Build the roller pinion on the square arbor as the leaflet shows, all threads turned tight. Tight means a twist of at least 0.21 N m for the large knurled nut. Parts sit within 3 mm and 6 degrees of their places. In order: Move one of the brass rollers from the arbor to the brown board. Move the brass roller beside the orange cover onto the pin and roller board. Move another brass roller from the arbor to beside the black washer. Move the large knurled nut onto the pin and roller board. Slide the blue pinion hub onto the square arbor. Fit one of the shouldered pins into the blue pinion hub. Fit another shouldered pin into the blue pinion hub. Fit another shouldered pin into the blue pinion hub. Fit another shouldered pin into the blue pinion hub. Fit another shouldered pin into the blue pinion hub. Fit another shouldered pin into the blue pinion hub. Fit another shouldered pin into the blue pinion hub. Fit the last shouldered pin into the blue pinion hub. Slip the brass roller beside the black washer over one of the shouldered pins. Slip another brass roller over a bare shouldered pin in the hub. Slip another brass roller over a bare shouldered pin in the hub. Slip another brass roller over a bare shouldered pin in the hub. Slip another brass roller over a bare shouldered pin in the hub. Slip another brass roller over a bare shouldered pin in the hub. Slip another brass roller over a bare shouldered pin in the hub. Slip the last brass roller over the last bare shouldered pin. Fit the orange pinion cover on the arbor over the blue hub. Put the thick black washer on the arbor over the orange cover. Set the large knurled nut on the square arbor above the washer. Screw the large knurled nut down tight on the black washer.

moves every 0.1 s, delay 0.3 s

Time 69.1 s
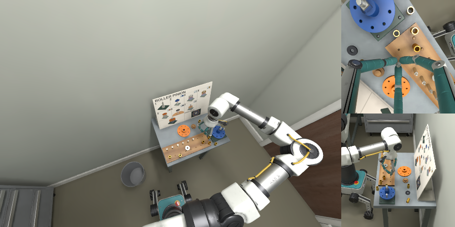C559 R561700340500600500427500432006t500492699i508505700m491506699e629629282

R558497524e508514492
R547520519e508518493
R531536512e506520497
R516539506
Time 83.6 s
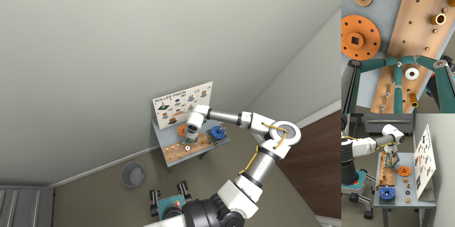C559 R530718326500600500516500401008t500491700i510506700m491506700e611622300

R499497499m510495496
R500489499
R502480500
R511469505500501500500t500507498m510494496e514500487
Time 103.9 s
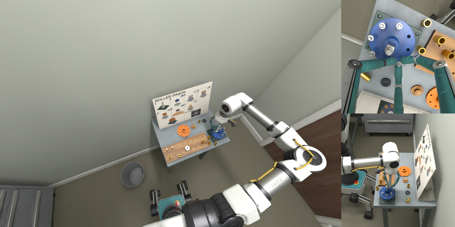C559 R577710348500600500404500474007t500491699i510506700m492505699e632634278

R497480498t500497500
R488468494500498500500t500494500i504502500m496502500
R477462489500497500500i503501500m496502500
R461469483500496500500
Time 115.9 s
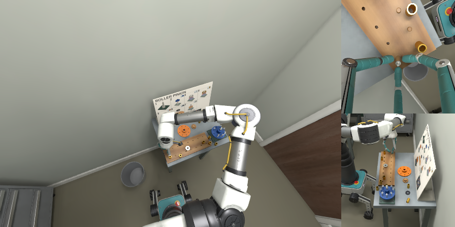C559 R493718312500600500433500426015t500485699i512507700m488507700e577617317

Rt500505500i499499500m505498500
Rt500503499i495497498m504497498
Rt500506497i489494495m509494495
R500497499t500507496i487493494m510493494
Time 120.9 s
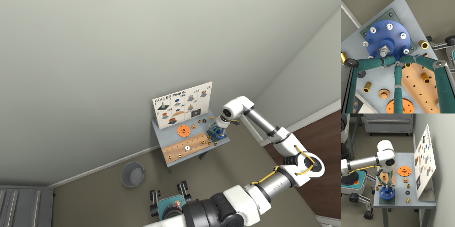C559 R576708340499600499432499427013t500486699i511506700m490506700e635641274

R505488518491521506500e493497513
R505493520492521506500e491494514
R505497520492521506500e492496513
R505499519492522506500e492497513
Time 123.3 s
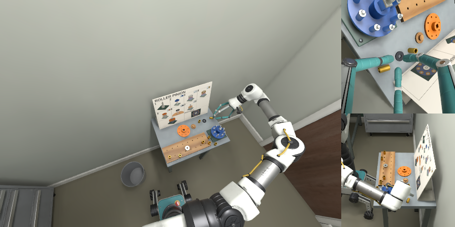C559 R582708372441580488432460562021t500484699i515509700m486508700e625639290

R503518509492521506500e500509503
R502520506493518506500e500509502
R501521503495514504500e500507502
R500515500497509503500e499505503
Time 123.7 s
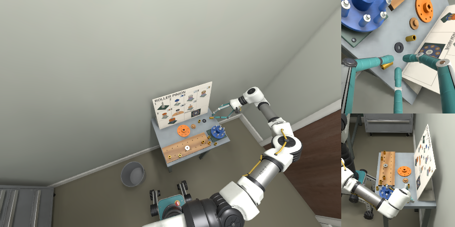C559 R583713377434575495452463580021t500484699i515509700m486508700e625640290

hold
hold
hold
hold
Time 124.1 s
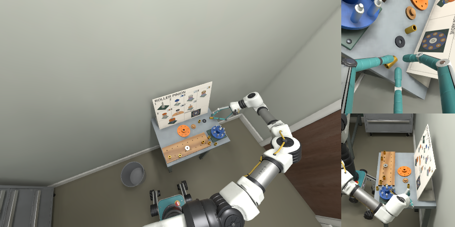C559 R583719378430572500464465587021t500484699i515509700m486508700e625641290

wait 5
R498503498t500495501i504502500m496503500
R498509498
R498514498t500496500
R498514498
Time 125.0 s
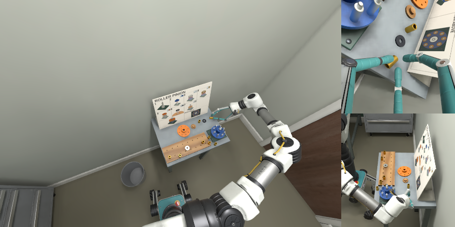C559 R583719378430572500465465587023t500482699i516509700m485509700e625642290

R499509498m499500500
R499504498
hold
hold
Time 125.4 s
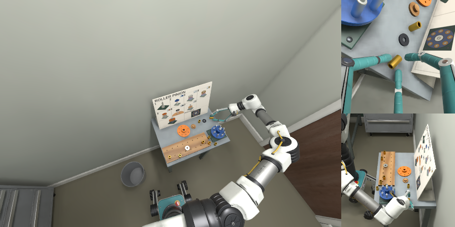C559 R582724378430572500465465587031t500478699i519511700m481511700e625643291

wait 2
R499500499e494498506
R499503499
R499503499
hold
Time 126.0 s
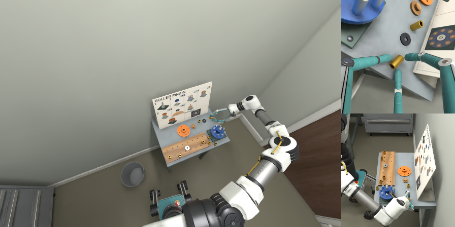C559 R583724378430572500465465587031t500478699i519511700m481511700e625643291

R499498498
hold
Rt500498501
hold
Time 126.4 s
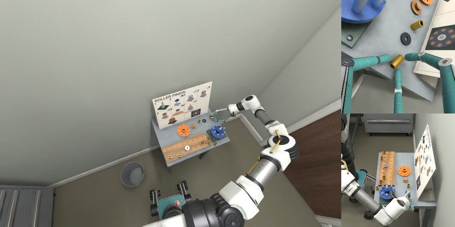C559 R582725379430571500465465587030t500479699i519511700m482511700e624642292

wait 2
R500499498t500505500i494497500m505497500
R500500498
Rt500506500i494497500m505497500
R499500498t500506500i494497500m505497500
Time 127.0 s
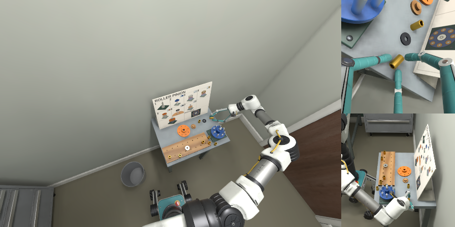C559 R582725378430572500465465587030t500479700i519511700m481511700e624642292

Rt500505500i495497500m505497500
Rt500500499i495497499m500499499
Rt500504499i495497498m505496498
Rt500509497i490494496m510493496
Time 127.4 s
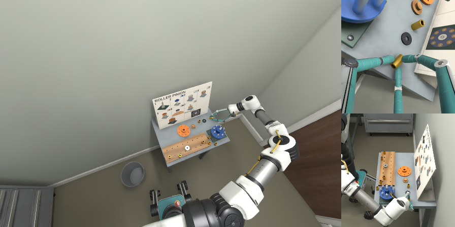C559 R583725378430572500465465587016t500486700i511506700m487508700e624642292

Rt500513496i485491494m516490494
hold
Ri485491494
Ri486492494m514489494
hold
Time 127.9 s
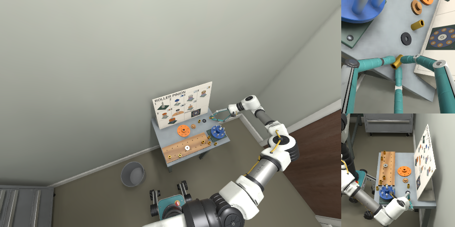C559 R582725379430571500465465587013t500487699i509506700m488509700e624642292

hold
R499494498
R499484498m513488494
R500473498
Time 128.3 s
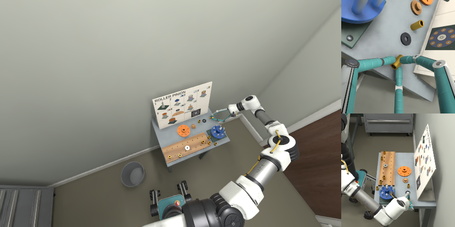C559 R583725379430571500465465587012t500487699i509505699m489509700e624642292

R499466498t500512496i492496497m514487493
R499469498i495498499m513487494
R499480498
hold
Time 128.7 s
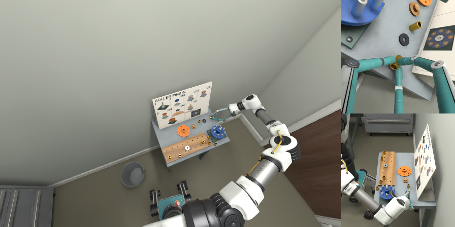C559 R583720378430572501465465587008t500487699i504502697m488508700e625640290

Rt500508498i499500500m508488496
Rt500508497
Rt500509497m509488495
R499497497500500499500m510488495
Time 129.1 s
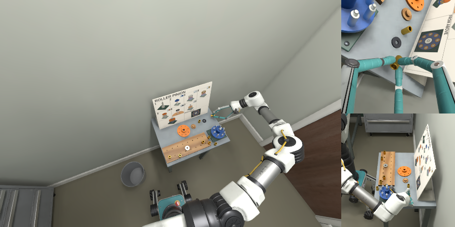C559 R583715378430572500465465587009t500487699i505503698m488508700e625638289

R499491490502497496500
R499484481505494492500
R499478473507490488500
R499474469509487485500
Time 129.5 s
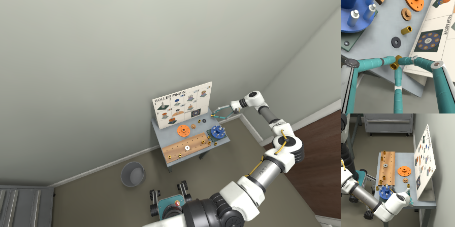C559 R583714378431572500465465587010t500487699i505503698m487507700e625637289

R499474468509486483500t499510496m512488494
R499475469510485482500t499512496i497498499m513487493
R499476470510485482500t499512496i496498498m514486493
R499478472510485482500t499512496
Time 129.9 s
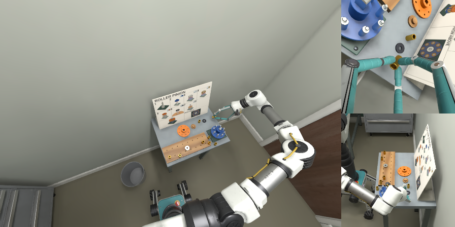C559 R583709371440580500451464579010t500487699i505503698m487507700e630633280

R499479473509485482500t499512496i497498499
R498479474509485482500t499512496i498499499
R498479473509485482500
R498480473510485482500t499510497i499499500m512487494
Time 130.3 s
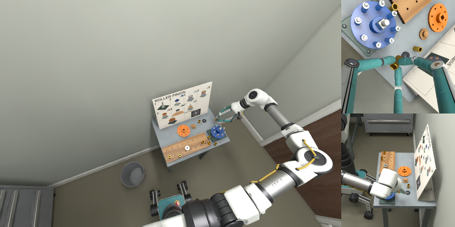C559 R584702362457590502432467566009t500487699i504503698m488508700e634630271

R498480473510485482500t499509497i500500501m511488494
R498481473510485482500t499509497m510489495e507504484
R498480473509485482500t499510496i498499499m512488494
R499481473509485482500t499509497i499499499m510489495
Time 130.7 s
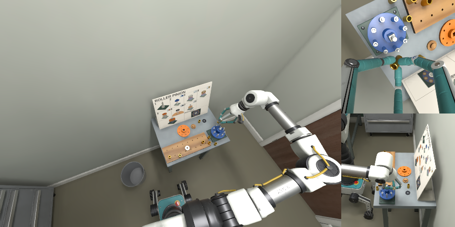C559 R585697354476597507417476550010t500487699i505503698m488508700e637629265

R499482471510485483500t499510497i498499499m512487494
R499485469510485483500t499509498i499499500m510488495
R499492468510485483500t499508498m510489495e508512480
R499500467510485482500t499510497m512488495
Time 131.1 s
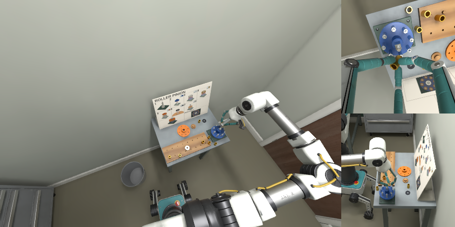C559 R586691346493599515406489533010t500487699i505504698m488508700e639630260

R498514471510486482500t499510497m511488495
R498525476509486483500t499510497
R498532485507489486500t499509497m510489495
R498532492505491490500t499509497
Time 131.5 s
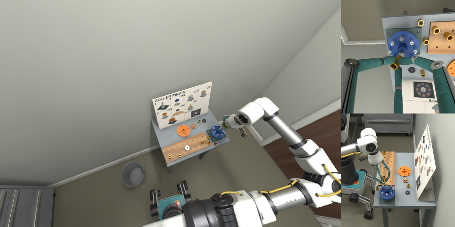C559 R588689337509596527401504516010t500487699i506504699m488508700e641631252

R498522496503495494500
hold
hold
hold
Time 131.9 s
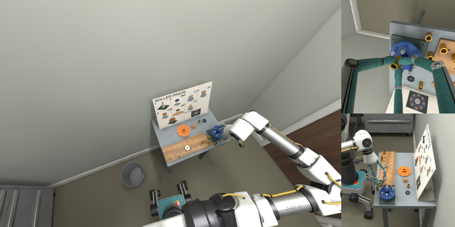C559 R588699334519591537402518505010t500487699i506504699m488508700e642629249

hold
hold
hold
hold
R498499500
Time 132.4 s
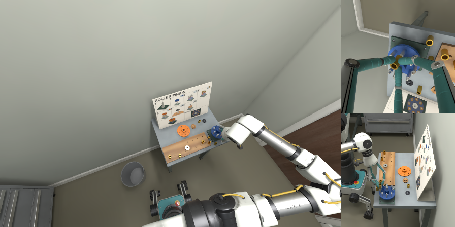C559 R588701333520591537402520504010t500487699i506504699m488508700e642629249

hold
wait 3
R497499500501500496500
R497499500502500494500
R496499500502500494500
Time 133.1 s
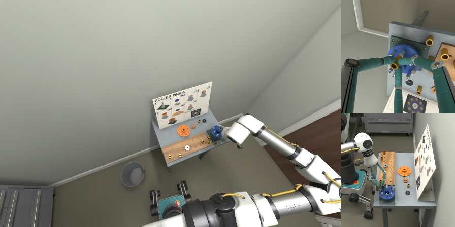C559 R588701334520591537402520504010t500487699i506504699m488508700e642630250

hold
R498498499501500498500
hold
hold
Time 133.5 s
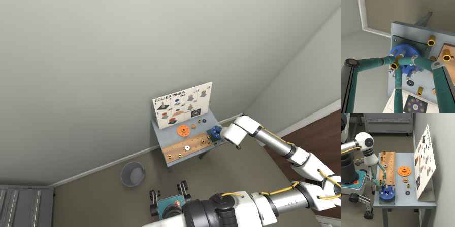C559 R588701334525589539403525505010t500487699i506504699m488508700e642633253

hold
R499499499
R499501499
R498503499
R498505499
R498506500
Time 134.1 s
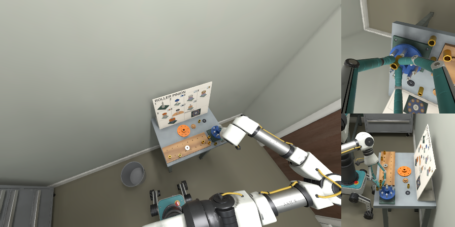C559 R588701334525588539403526505010t500487699i506504699m488508700e642633254

R498506499
R498506499
R498506499
R499506499
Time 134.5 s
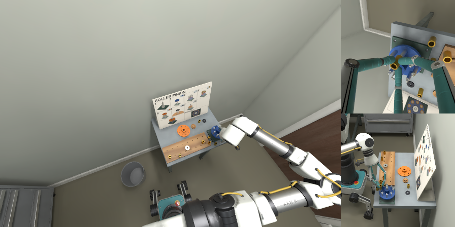C559 R588703334525588539403526505010t500487699i506504699m488508700e642634254

R499506499
R499506499
R498506499
R498507499
